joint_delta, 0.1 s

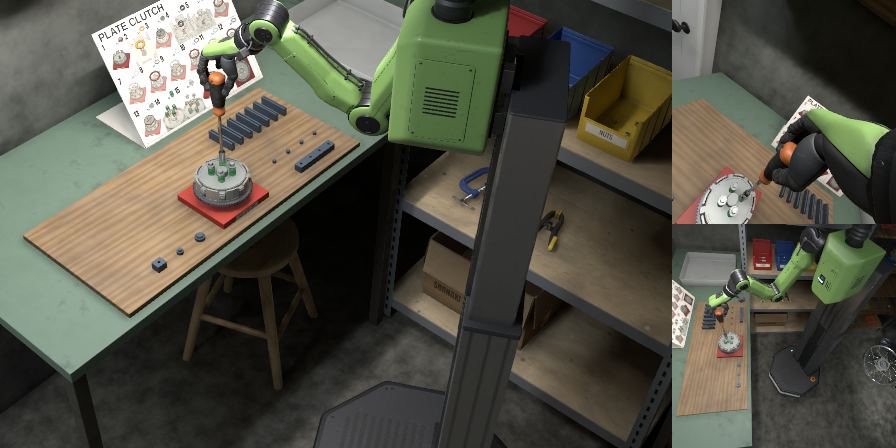R joints 17 12 120 -98 22, 530 -231 1160, 8 3 -100, 93 -35 7, 25, tips 14 27 124, 24 66 125, 7 68 124, -10 43 56. Torso joints 928. Base. Camera -8 1325 2317, 12 -72 -69, -98 -20 4

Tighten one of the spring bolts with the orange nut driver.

R496502501504522485t511532487i497484495m499484495r500500500 B500500500
